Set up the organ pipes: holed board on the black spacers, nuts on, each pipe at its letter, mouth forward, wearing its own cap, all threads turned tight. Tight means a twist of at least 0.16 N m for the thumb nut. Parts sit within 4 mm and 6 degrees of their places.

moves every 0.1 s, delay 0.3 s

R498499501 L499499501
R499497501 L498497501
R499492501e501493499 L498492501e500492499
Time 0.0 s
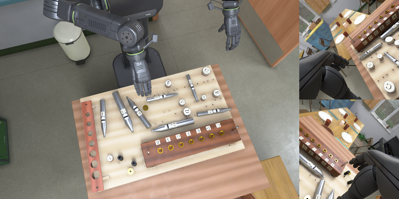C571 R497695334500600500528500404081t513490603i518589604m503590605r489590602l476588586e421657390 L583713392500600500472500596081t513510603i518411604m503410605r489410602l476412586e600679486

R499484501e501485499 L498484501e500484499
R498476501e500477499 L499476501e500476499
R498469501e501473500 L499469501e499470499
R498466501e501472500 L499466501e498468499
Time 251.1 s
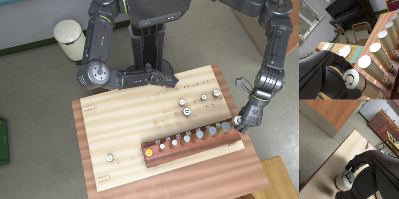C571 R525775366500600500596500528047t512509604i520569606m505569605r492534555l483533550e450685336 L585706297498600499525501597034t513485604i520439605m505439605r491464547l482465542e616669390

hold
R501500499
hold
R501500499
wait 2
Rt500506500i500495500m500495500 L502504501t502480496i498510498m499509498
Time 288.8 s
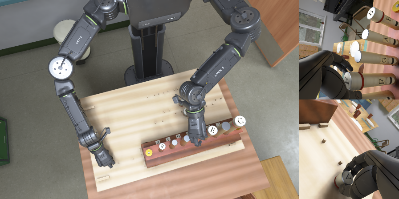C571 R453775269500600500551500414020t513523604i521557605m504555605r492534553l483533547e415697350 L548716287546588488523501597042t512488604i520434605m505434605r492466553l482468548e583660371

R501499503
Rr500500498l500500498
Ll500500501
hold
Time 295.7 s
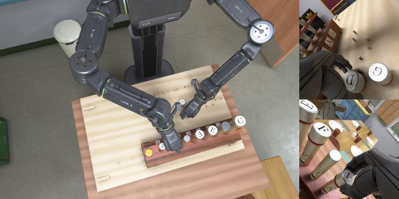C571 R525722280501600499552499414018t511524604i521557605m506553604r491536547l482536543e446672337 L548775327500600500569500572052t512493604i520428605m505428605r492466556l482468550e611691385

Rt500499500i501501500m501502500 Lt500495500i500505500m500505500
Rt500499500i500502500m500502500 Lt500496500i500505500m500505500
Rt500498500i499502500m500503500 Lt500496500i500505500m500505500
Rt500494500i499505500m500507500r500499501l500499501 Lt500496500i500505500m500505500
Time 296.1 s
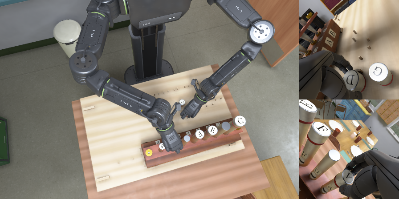C571 R525722279501600499552499414020t511522604i521558605m505553605r491536547l482536543e445672337 L548775327500600501569500572043t512488604i520432605m505432605r492466556l482468550e611691385

Rt501494500i499506500m500508500l500500502 Lt500501500i500501500m500502500
Ri499503500r500498505l500499503 Lt501492499i500503499m500503499r500500499l501499499
Rr500499504l501498505 Lt501483497i499507499m500506498r500500497l501500498
Lt502476494i499510498m500509497
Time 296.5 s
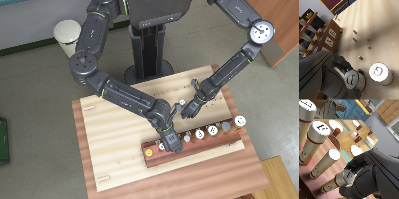C571 R524722279501600500552499414027t511520604i521561605m506557605r491536547l482535543e445672337 L548775327500600501569500572036t512485604i520437606m505437605r492466556l482468550e611691385

Rr500500502l500500502 Li499511498m500510497l501500498
Rl500500501 Lt502478494i499513497m500512496r500500498l501500498
Rr500500502l500500501 Lr500500498
L499499502r500500498l500500498
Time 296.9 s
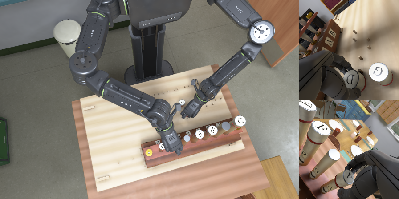C571 R524722279501600500552499414035t512515604i520564605m506563605r492534551l482533548e445672337 L548775327500600501569500572033t513483604i520437605m505438605r492466553l482467549e611691385

Rr500500502l500500501 Lr500500498l500500498
hold
Lr500500498l500500498
Rr500500501
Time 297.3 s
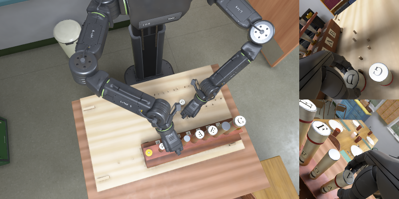C571 R524722279501600500552499414036t512515604i520564605m506563605r492534554l482533549e445672337 L548775327500600501569500572032t513483604i521438605m506438605r492466551l483467546e611691385

L500499502
Lr500499498l500499499
Rt501496500i500504500m500505500 L500495502
L499487502
L500475501500499500500
Rt500498500 L500463500500497500500e506476503
R500495501 L502451497500494500500t503478494m499511497r499499499l500499500e507470504
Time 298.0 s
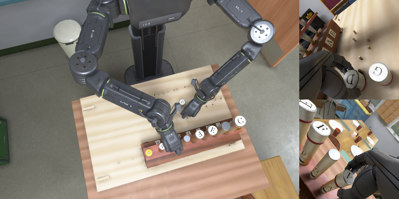C571 R524722279501600500552499414036t512515604i520564605m506563605r492534555l482533550e445672337 L548775327500600501569500572032t513483604i521438605m506438605r492466548l482467544e611691385

R500486501e502500500 L505441494500491500500e507466506
R501474505500499500500e502487501 L508435491500490500500e507464509
R502463511500498500500 L510433488500489500500e505464508
R506466525500497500500 L511433486500489500500e503465508
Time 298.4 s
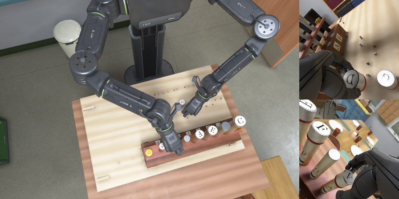C571 R524722279501600500552499414044t513511604i520568605m506568605r492534555l482533550e445672337 L548764326500600500567500574032t513483604i521438605m505438605r492465547l482466543e614684386

R512481542500496500500 L512434484500489500500e501469507
R515500554500495500500 L514435482500489500500e499469507
R517516559500494501500 L516436480500489500500
R517528559500494501500 L517436478500489500500
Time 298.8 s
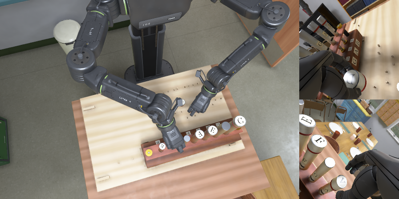C571 R525712282501600500553499415044t513511604i520568605m506568605r492534555l482533550e445667338 L552742322500600500557500582032t513483604i521438605m505439605r491464547l482465543e616672390

R517535558501494500500 L518437476500489500500
R516539555501494500500 L520439473500489500500
R515542553501494500500 L522442471500489500500e487481494
R514545551501494500500 L524447467500489499500e483483490
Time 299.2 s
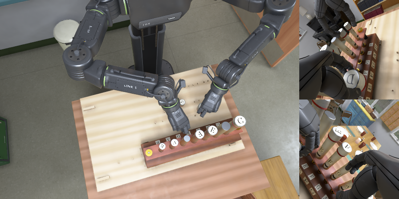C571 R531715300500600499558499419044t513511604i520568605m506568605r492534555l482533550e443666338 L557720315500600500546500589032t513483604i521438605m505439605r491464547l482465543e616662392

R513547549501495500500 L528454463500489499500e479488485
R513550547501495500500e519526495 L526468465499490499500t501478494r500499500e480495484
R512552543500495500500e521530496 L521488472499492500500e485502485
R511554539500494500500e521535498 L514501482
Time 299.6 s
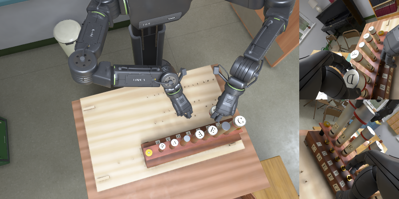C571 R536729318500600499564499423044t513511604i520568605m506568605r492534555l482533550e445671337 L565701305500600501534499594032t513483604i521438605m505439605r491464547l482465543e612655391

R510556535500494500500e520539500
R507552527500495500500e515535501 L503503498
R504543518500496500500 L500501501499499499500
R501530510
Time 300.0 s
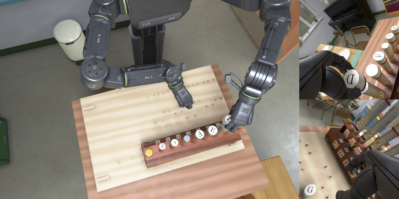C571 R540747333500600500568500427044t513511604i520568605m506568605r492534555l482533550e452681335 L572694295500600501525499597032t513483604i521438605m505439605r491464547l482465543e607654387

hold
hold
hold
hold
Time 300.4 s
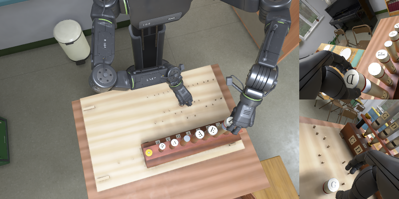C571 R542761339500600500572500430044t513511604i520568605m506568605r492534555l482533550e457692336 L573695294500600500524500597032t513483604i521438605m505439605r491464547l482465543e607655386

hold
R500507501500499499500 L499506501501500500500t503468489i497518496m500515495
R500515500 L499513500t503466487i497519495m500516494
R500522500 L499517500501500500500t503465486i497520494m500518494
R500525500 L500517500501500500500i497520494
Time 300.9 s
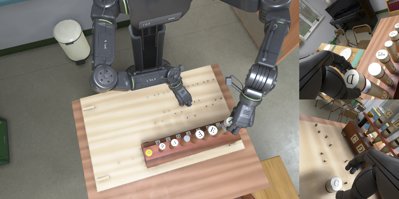C571 R542764340500600500572500431044t513511604i520568605m506568605r492534555l482533550e457693336 L573695294500600500524500597032t513483604i521438605m505439605r491464547l482465543e607655386

R500523501 L500515501t504465486
R500519501500500500500e504509502 L499512501m500518493
R499512501e503504501 L499511502
Re502503501 L499510502
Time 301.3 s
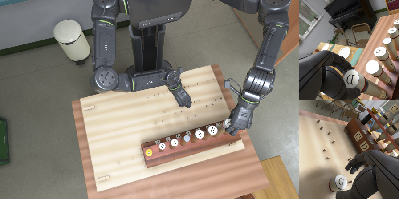C571 R542770340500600500573500431044t513511604i520568605m506568605r492534555l482533550e457697337 L573700293500600501524499597031t512483604i520438605m505439605r491464547l482465543e607657385

L499510502
L499512502
L499514501
L500515501
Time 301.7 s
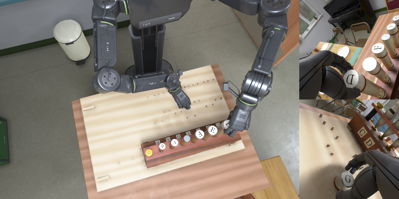C571 R542775340500600500573500431044t513511604i520568605m506568605r492534555l482533550e458700338 L573704293500600502524499597031t512483604i520438605m505439605r491464547l482465543e608659385

L501516501
L501516501
L500515501500500500500
L500514502
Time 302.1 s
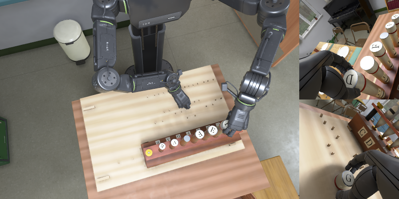C571 R542775340500600500573500431044t513511604i520568605m506568605r492534555l482533550e458700338 L573706294500600501524499597031t512483604i520438605m505439605r491464547l482465543e608660385

hold
hold
hold
hold
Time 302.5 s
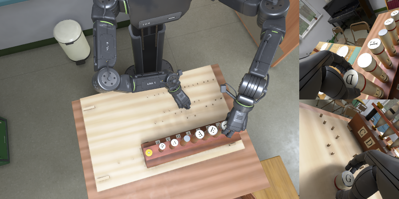C571 R542775340500600500573500431044t513511604i520568605m506568605r492534555l482533550e458700338 L573709294500600501524499597031t512483604i520439605m505439605r491464547l482465543e608662385

hold
hold
hold
R501500499
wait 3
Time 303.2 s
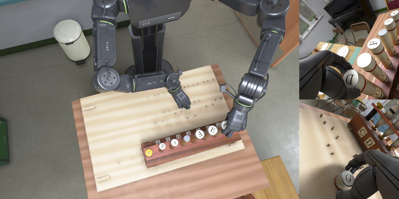C571 R542775340500600500573500431044t513511604i520568605m506568605r492534555l482533550e458700338 L573710294500600500524500597031t512483604i520439605m505440605r491464547l482465543e609662385

hold
Rt500505500i500495500m500495500 L501504500t502481495i498510498m500509497
L501501500t500500499i500501500m500501500
Rt500505500i500495500 L501500500t500501500i500499500m500499500
Rt500504500i500495500m500496500 Lt500501500i500498500m500498500
Rt500504500i500495500m500496500 Li500498500m500498500
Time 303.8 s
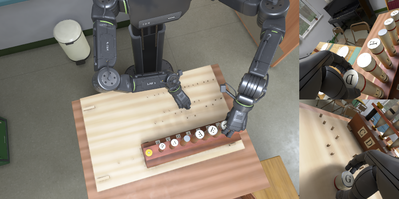C571 R543775340500600500573500431043t513512604i520567605m506567605r492534555l482533550e458700338 L573710294500600500524500597032t512484604i520439605m505440605r491464547l482465543e609662385

Ri500495500m500496500 Lt500501500i500497500m500497500
Rt500504500i500495500m500496500 Lt501508500i500492500m500492500r500502502l500500501
Rt500499500i500499500m500496500 Lt501506500r500501503l500501505
Rm500496500 Lt501503500i500496500m500496500r500502506
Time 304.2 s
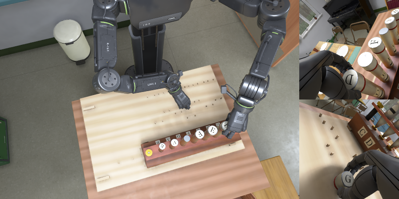C571 R543775339500600500573500431031t513517604i520560605m506561605r492534555l482533550e458700338 L574710293500600501524499597037t512487604i520437605m505438605r491464547l482465543e609662385

Ri500501500m500496500 Li500501500r500500504l500501502
Rt500501500i500499500m499500500 Lt500499500r500500502l500500501
Rt500509499i499496499m500499499r500500499l501500500 Lt500499500i500501500r500500502l501500501
Rt501513498i499494499m500497499r500500497l501500498
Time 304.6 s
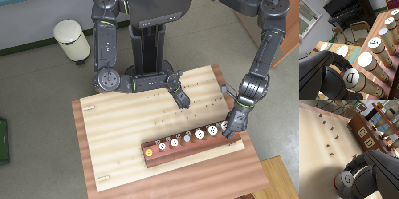C571 R543775339500600500573500431028t513517604i520558606m506557605r492534555l482533550e458700338 L574710294500600501524499597050t513492604i520429605m505430605r491465551l481466547e609662385

Ri499494499m500495499 Lm501500500l501500501
R498499502t501512497i499493498m500494498 Lr500500501l500500501
Rt501514496i499491497m499493497r500500498l500500498 Lr500500501
Rt501515496r500500498 Ll500500501
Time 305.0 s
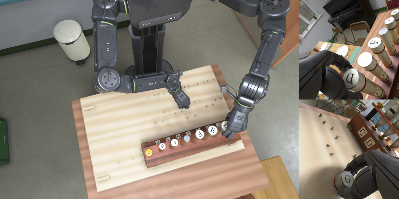C571 R543775339500600500573500431025t513519604i520557605m505556605r492534554l482533549e458700338 L574710294500600501524499597048t513491604i520431605m505431605r491466554l482467548e609662385

Rt501517496i499490498m500492497r500500498l500500498
Rr500500498l500501498
Rt502518496r500500498
Rt502518495i499490497m499492497r500500498l500501498
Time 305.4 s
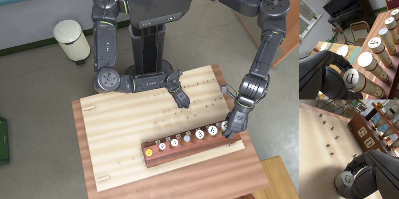C571 R542775340500600500573500431024t513519604i520557605m505555604r492534551l482533546e458700338 L574710294500600501524499597048t513491604i520431605m506431605r491466555l482467549e609662385

Rt502519495r500501498
Rm499491497l500501498 Ll501501500
R500495501t502520494 L499494501e496496498
R500487501i498489497r500501499 L499485501
R499476499t502521494 L500476510
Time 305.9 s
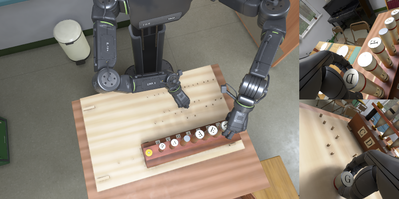C571 R542775340500600500573500431024t512519604i520556605m505555605r492534548l482535544e458700338 L574710294500600501524499597048t513491604i520431605m506431605r491466555l482467550e609662385

R498464495e496474495 L502473525500501500500
R497454488i499488496m500490496r499501500e491464494 L505475543500502500500
R498445482t502522493 L508483558500504500500
R498440476 L512491567500504500500
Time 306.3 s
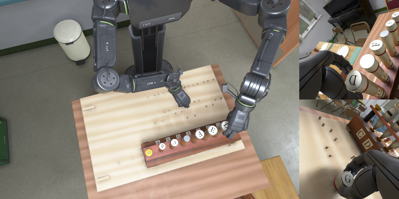C571 R543772339500600500573500431023t513519604i520556606m505555605r492535547l482535543e457698337 L574706294500600501524499597048t513491604i520431605m506431605r491466555l482467550e608659386

R497439472 L514497571500504500500e537501555
R496439469 L517501571500504500500e535506558
R495440466 L520504571501504500500e532513560
R495441464 L524508569501504500500e529520562
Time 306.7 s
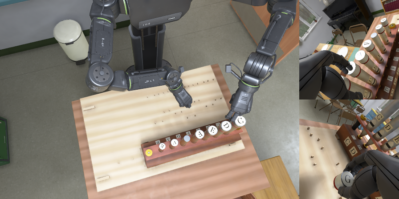C571 R542758335501600500573500431023t512519604i520556605m505555605r491536547l482535542e454686335 L575700307500600501526499596048t513491604i520431605m506431605r491466555l482468550e618656399

R495442462 L528511567501504500500
R495444460 L534516561501504500500
R494446458 L539522553501504500500
R494449455 L537526540501504500500
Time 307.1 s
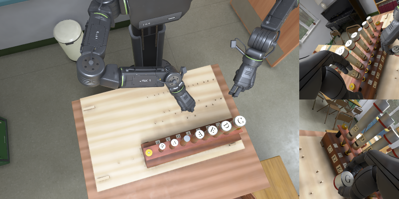C571 R541735322500600500573500431023t512519604i521556605m505555605r491536547l482535542e449673336 L583701333500600499531500595048t513491604i520431605m506431605r491466555l482468550e630659420

R493452452e505484503 L529528525
R493458448 L518523512501502500500
R492466444 L509514505
R492478449
